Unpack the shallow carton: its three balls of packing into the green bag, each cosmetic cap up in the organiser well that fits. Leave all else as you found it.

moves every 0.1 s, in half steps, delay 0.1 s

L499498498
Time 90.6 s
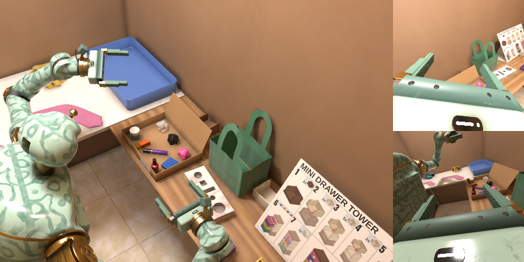C544 R493741436444507583583500556110e484788358 L449699538600506508504542410110e338740544

R499494498e501492492 L499494498
R496484498e503474476 L496484498e500490500
R495470497e505454466 L495472497e500480500
R497460497502500499500e504440465 L495460497502500499500e499466498
R499450498e504432468 L497450497e496450498
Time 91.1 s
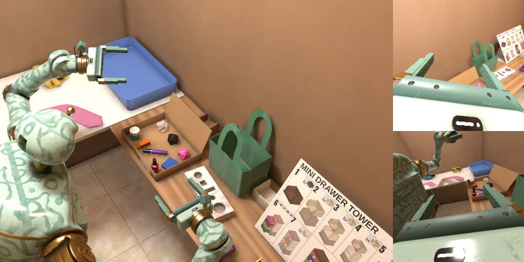C544 R493737436444507583583499556110e485783354 L448695537600506507504542410110e338738544

R499446498e505430475 L497444500e496442498
R499450498e501436480 L497450500e493446498
R499456498e497442484 L499456498e492448497
R500462500e494446487 L499460498e490452495
R499460498e495444488 L499458498e490450495
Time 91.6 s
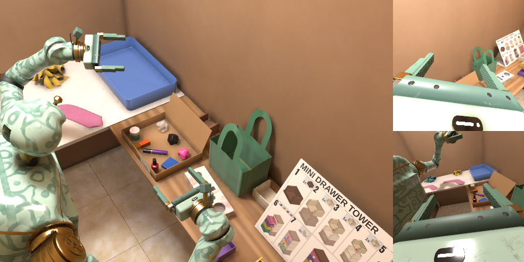C544 R493724436444507583583499556110e486766348 L448682537600506507504543410110e337724544

R500456500e496444490 L500458500e490448495
R500456500e496442490 L500456500e490444495
R500456500e496442490 L500456500e489444494
R499458498e495444491 L499458498e489446494
R500460500e495444491 L499460498e489446494
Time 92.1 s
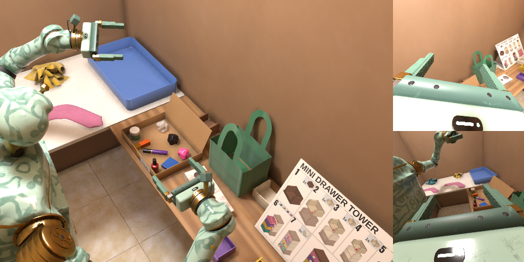C544 R493713436444507583583499556110e484751345 L448671537600506507504543410110e334709543

R500460500e495444491 L500460500e489444494
R500456500e496442493 L501458502e489438494
R500456500e496442493 L500456500e489436494
R500460500498500501500e496442490 L500460500e489438494
R502468499e494446490 L501468502e489448494
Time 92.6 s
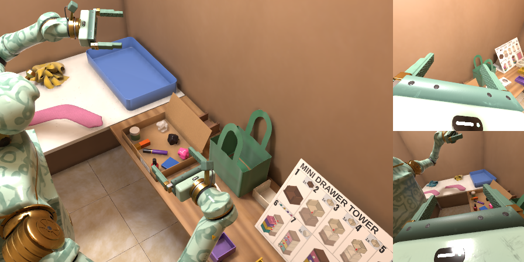C544 R493702436444507583583499556110e483736343 L448660537600506507504543410110e331694541

R503480500e495458491 L501480502498500501500e493462495
Re498478491 L501492502
hold
hold
hold
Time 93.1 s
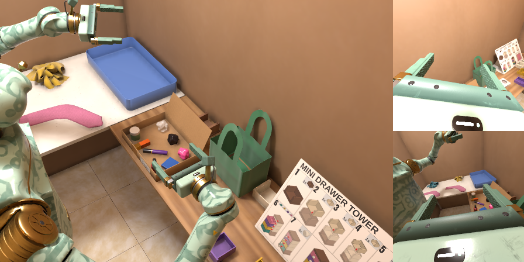C544 R493699436444507583583499556110e483727341 L449657538600507507504542409110e330686540

hold
hold
B502500500
B505499500
B509499500
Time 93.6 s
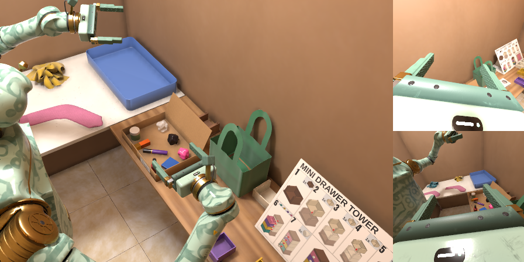C544 R494698436444507583583499556110e483727341 L449657538600506507504542409110e330686540

B514499500
B518498500
B520498500
B523498500
B525497500
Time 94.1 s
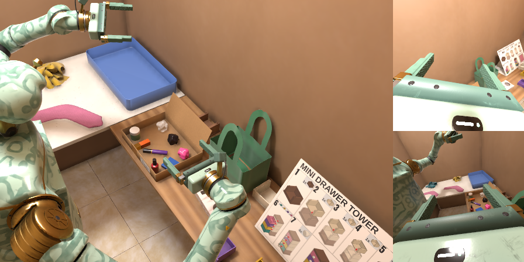C544 R502699439444507583583499556110e490727344 L457657541600507507504542409110e337686543

B528497500
B529497500
B530497500
B530497500
B530497500
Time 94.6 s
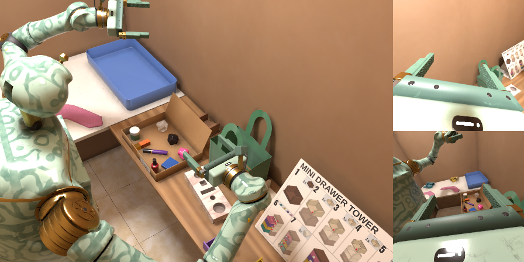C544 R515699445444507583583499556110e503727349 L471657547600506507504542409110e350686549

B529497500
B528497500
B526497500
B523497500
B520498500
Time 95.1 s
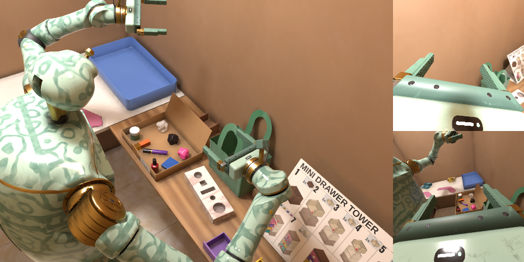C544 R529699451444507583583499556110e517727355 L485657553600507507504542409110e364686555

B517498500
L497498500 B513499500
B509499500
B506499500
hold
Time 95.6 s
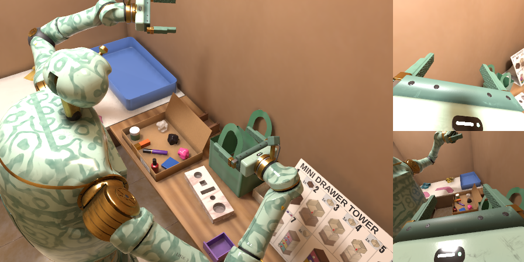C544 R536699453444507583583499556110e525727358 L491657555600507507504542409110e372686558

hold
hold
L497512500497498503460
L497528500492496507500
L494552500486492512500
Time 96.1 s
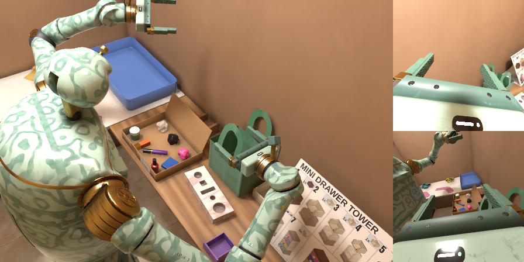C544 R536698453444507583583499556110e525727358 L491659555599508508504541409096e372686558

L490574501480490517500
L489594499477486522500
L487602500474484525500
L487606500473482526500
L486608499473480526500
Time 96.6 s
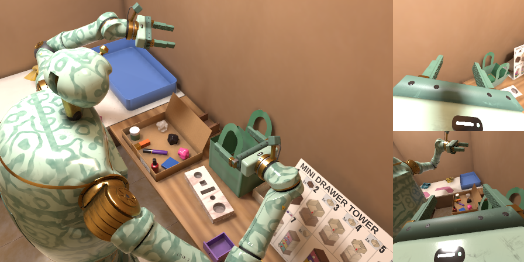C544 R536699453444507583583499556110e525727358 L489681556595527516509524403070e374699557

L484608500474478525500
L484608500476478524500
L483606499476476524500e496498498
L483606499476476524500e498488501
L483604499478474524500
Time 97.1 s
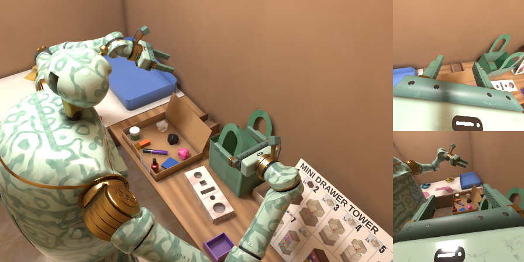C544 R536698453444507583583499556110e525727358 L485709556582551524526504404070e373704556

L482606500480472523500
L482604500481472521500
L482604500480472520500
L483596499483474520500
L486586496484476519500e527534501
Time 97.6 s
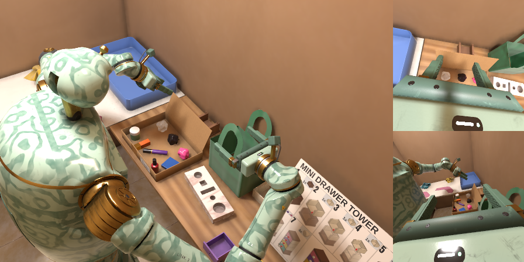C544 R536699453444507583583499556110e525727358 L481737556564571531549494413070e376707557

L489572496487478516500e525490513
L490558498492482512500e524456522
L490546501494484508500e524444522
L489544499494486508500e526452517
L489544499492486509500e529462515
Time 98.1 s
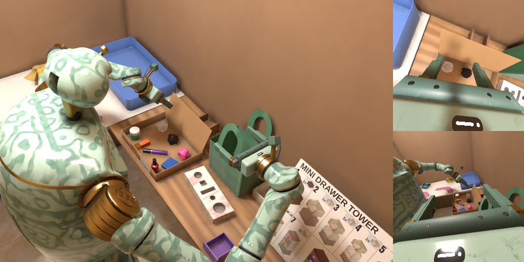C544 R536699453444507583583499556110e525727358 L479753556550580534564493424070e383704560

L489548499494486511500e533470514
L487552498494484511500e540472513
L489552499494484511500e540480510
L487552500494482511500e541490507
L487560500493480514500e544506505
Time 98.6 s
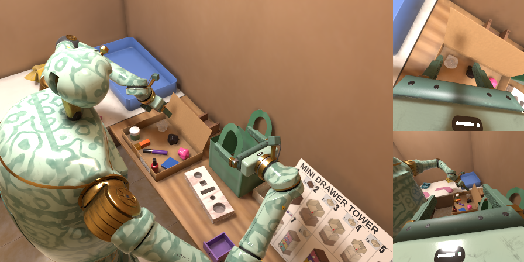C544 R536698453444507583583499556110e525727358 L477766556537586536575495434070e392696563

L487568500493476514500e547518502
L490558501495480512500
L496536501497488508500
L497516500498494504500
hold
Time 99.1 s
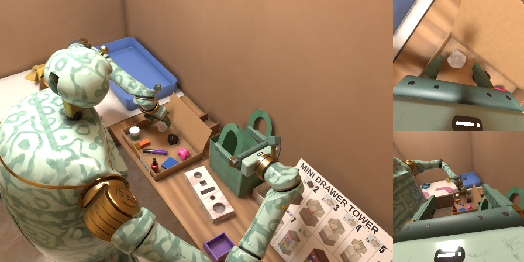C544 R536699453444507583583499556110e525727358 L475780557523590536585500447070e402699563

hold
L500512503
L500526506
L501538507
L504538507499498498500
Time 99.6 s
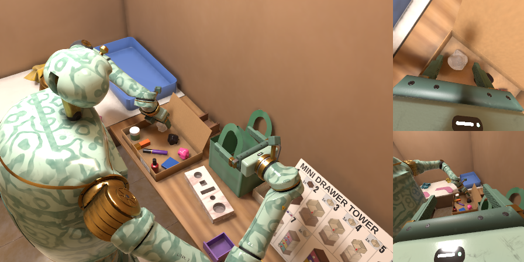C544 R536699453444507583583499556110e525727358 L475784557523590536585500447070e403701563

L502532506
L501522504500500500460
L500510503500502500460
L501504502500500500460
L500500500500500500490
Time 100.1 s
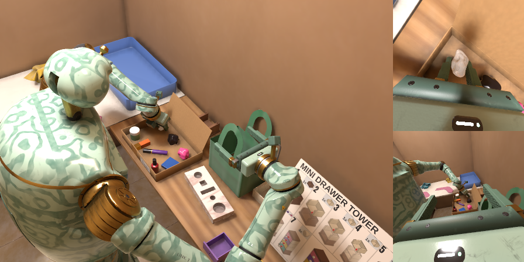C544 R536699453444507583583499556110e525727358 L475790559523591536585499448024e405704562

L499498498500500500490
L499498498500500500490
L500498500500500500493
hold
L500500500500500500497
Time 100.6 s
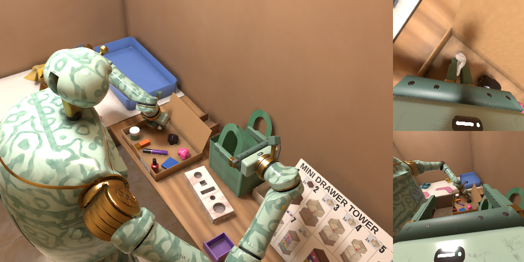C544 R536699453444507583583499556110e525727358 L476790559522591536585500448009e405704562

hold
hold
hold
L500486497500504500500
L505472496498512501500
L518450487495526507500e500470506
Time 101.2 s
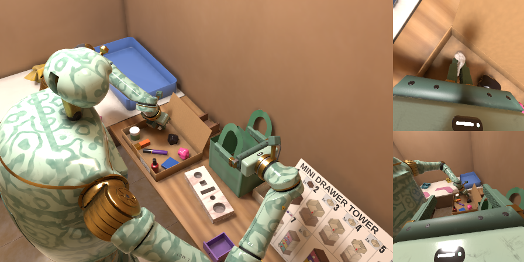C544 R536699453444507583583499556110e525727358 L476789559523591536585500447007e405704562

L534432476494542511500e507460508
L555424463492556512500e524460506
L570424453489562512500
L579422448491566511500
L580422446491568508500
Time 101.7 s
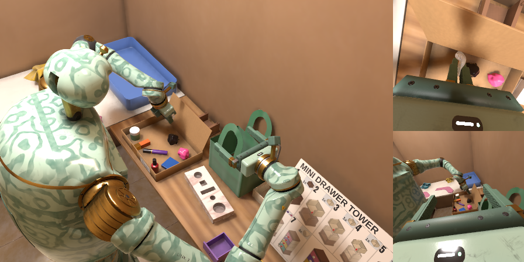C544 R536699453444507583583499556110e525727358 L486773551526594521558502419006e409695564

L578426446490568504500
L579424445490570501500
L579432445492570497500
L585440442492570494500
L590460438492568491500
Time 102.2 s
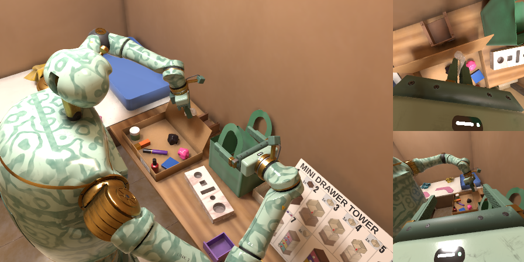C544 R536698453444507583583499556110e525727359 L507754537529596496499496400006e424688562

L594474434492566488500
L597486435493566485490
L597492435494566481500
L594498434494562478500
L587506438494556478500
